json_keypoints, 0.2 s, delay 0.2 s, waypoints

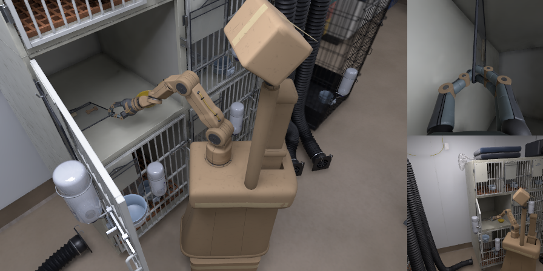R 523 -183 1047, 89 -8 -45, 41 -32 86, 0, tips 0 -7 122, 10 5 122, -10 6 122. Camera 146 831 1973, -2 -69 -73, -100 2 0
{"arm": {"points": [416.5, -173.5, 1101.3, 519.1, -179.4, 1038.6, 527.2, -185.8, 1055.7], "thumb": [0.0, -7.1, 122.3], "index": [9.7, 5.0, 121.9], "middle": [-9.7, 5.7, 122.3]}}

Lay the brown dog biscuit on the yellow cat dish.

{"arm": {"points": [397.2, -154.7, 1107.1, 499.4, -159.1, 1043.6, 507.9, -165.0, 1060.7], "thumb": [0.0, 15.8, 107.3], "index": [9.7, -13.1, 112.0], "middle": [-9.7, -10.5, 114.3]}}
